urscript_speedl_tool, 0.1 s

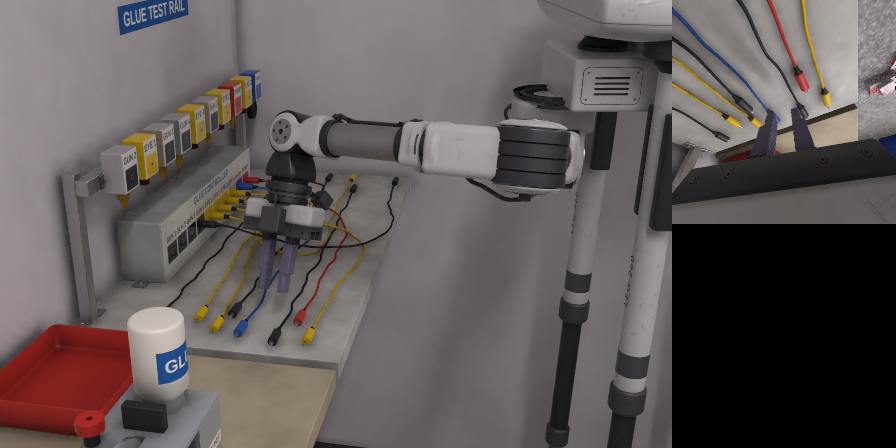R -95 509 1086, -16 93 -32, 90 0 -44, 21. Base. Camera 573, 0 36 93, 100 1 0

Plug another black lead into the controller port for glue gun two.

speedl(in_tool([-0.096, 0.049, 0.073, -0.19, 0.01, -0.58]), a=5)
rq_move(206)
set_base([0.000, 0.000, 0.00])
